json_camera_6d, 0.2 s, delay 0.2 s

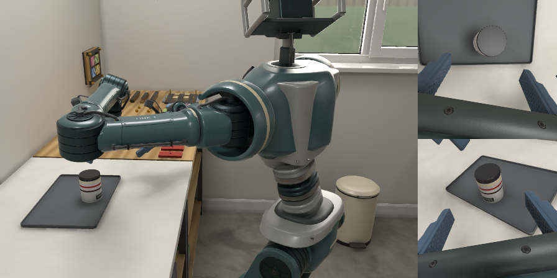R -250 29 1301, -69 59 -43, -66 -27 70, 98. L -317 30 1166, -33 79 52, 23 -47 85, 95. Base. Camera 633, 1 -93 -36
{"right": {"position": [-0.250, 0.029, 1.301], "rotation": [-0.298, -0.760, -0.577, -0.664, -0.269, 0.697], "gripper": 0.098}, "left": {"position": [-0.317, 0.030, 1.166], "rotation": [-0.915, -0.404, 0.022, 0.227, -0.469, 0.854], "gripper": 0.095}, "base": [0.000, 0.000, 0.000]}

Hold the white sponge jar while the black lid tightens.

{"right": {"position": [-0.249, 0.029, 1.301], "rotation": [-0.299, -0.756, -0.582, -0.665, -0.273, 0.696], "gripper": 0.098}, "left": {"position": [-0.310, 0.028, 1.161], "rotation": [-0.901, -0.435, -0.001, 0.232, -0.482, 0.845], "gripper": 0.098}, "base": [0.000, 0.000, 0.000]}
